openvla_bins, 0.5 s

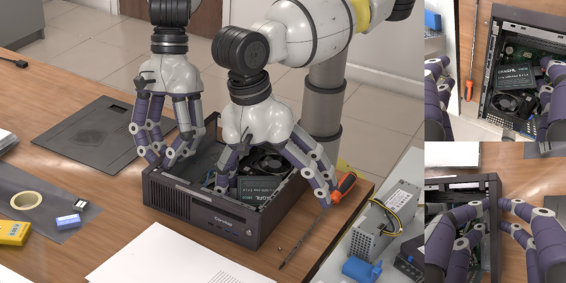R -101 35 1490, -3 98 20, -84 -13 52, 9, tips 29 -19 234, 29 16 232, -29 19 232, -29 -7 232. L 137 103 1407, 25 82 52, -90 1 43, 202, tips 30 114 235, 29 -115 234, -29 -116 235, -29 115 235. Camera 930, 2 -84 -55

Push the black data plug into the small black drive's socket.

129 128 128 128 128 128 0 128 128 128 128 128 128 128 128 128 128 128 128 127 128 128 128 128 128 254 128 128 128 128 128 128 128 128 128 128 128 128
